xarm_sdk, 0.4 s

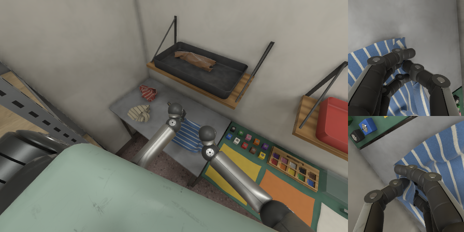R 536 -29 111, 51 -10 -86, -70 54 -47, 0, tips 0 -3 143, 23 -9 142, 0 12 150, -23 -7 143. L 586 179 112, 45 4 -89, 74 -57 35, 0, tips 0 3 141, 23 5 142, 0 -11 150, -23 10 142. Base. Head 23 54. Camera 122 28 814, 53 23 -82, 39 -92 0
right.set_servo_cartesian([535.5, -28.6, 110.7, -151.2, 11.9, -121.3])
right.set_gripper_position(0)
right.move_thumb(0.0, -2.8, 143.3)
right.move_index(23.0, -8.7, 141.5)
right.move_middle(0.0, 11.8, 150.3)
right.move_ring(-23.0, -6.6, 142.7)
left.set_servo_cartesian([586.0, 179.4, 111.9, 158.4, -16.5, 58.9])
left.set_gripper_position(0)
left.move_thumb(0.0, 3.4, 141.2)
left.move_index(23.0, 5.1, 141.9)
left.move_middle(0.0, -10.5, 149.8)
left.move_ring(-23.0, 9.8, 141.9)
base.move(0.0, 0.0, 0.0)
head.move(22.8, 54.4)

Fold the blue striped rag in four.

right.set_servo_cartesian([504.3, -21.6, 87.2, -154.0, 13.8, -120.9])
right.move_thumb(0.0, 14.0, 133.0)
right.move_index(23.0, -9.6, 141.1)
right.move_middle(0.0, -9.5, 141.3)
right.move_ring(-23.0, -8.7, 141.4)
left.set_servo_cartesian([542.2, 189.9, 87.5, 159.2, -16.3, 58.7])
left.move_thumb(0.0, -7.7, 134.5)
left.move_index(23.0, 5.0, 141.7)
left.move_middle(0.0, 9.3, 140.6)
left.move_ring(-23.0, 10.2, 141.7)
base.move(-0.1, 0.1, 0.0)
head.move(22.6, 54.3)
